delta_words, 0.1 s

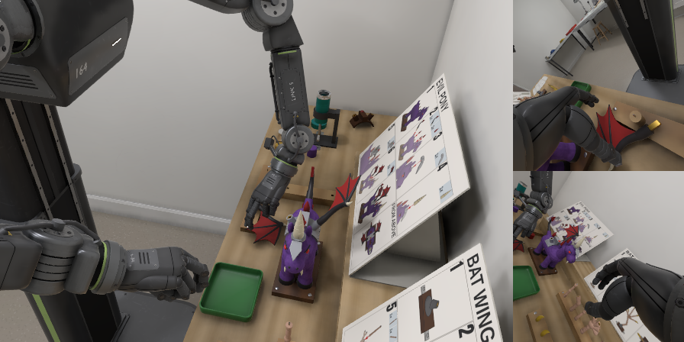R -97 534 403, 33 94 10, 90 -34 27, 30, tips 13 18 104, 20 60 105, 5 61 105, -8 34 55, -18 32 50. L 28 743 784, 0 100 0, 67 0 75, 81, tips 12 10 103, 20 -89 104, 5 -90 105, -8 -33 56, -18 -33 51. Base. Camera 796, 1 62 79, 100 -2 0

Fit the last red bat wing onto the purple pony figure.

R right 0 open 1t500500500i500501500m500500500r500500500l500500500 L down 14 near 1 close 1t500500500i500500500m500500500r500500500l500500499 B500500500
